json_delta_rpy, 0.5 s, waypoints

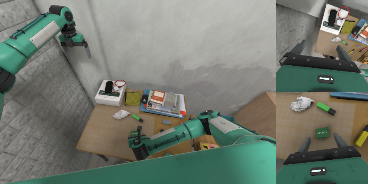R 391 -37 72, 61 2 -79, 3 -100 -1, 82. L 773 248 473, 1 1 -100, -20 -98 -1, 110. Base. Head -8 50. Camera 132 -10 858, 63 -9 -77, -15 -99 0

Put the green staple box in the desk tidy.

{"right": {"position": {"x": 19.7, "y": 0.8, "z": -51.5}, "rotation": {"roll": 0.0, "pitch": 0.1, "yaw": 0.5}}, "left": {"position": {"x": 0.1, "y": 0.1, "z": -0.1}, "rotation": {"roll": 0.1, "pitch": 0.0, "yaw": 0.0}}, "base": {"forward": 0.1, "left": 0.0, "turn_left": 0.0}}
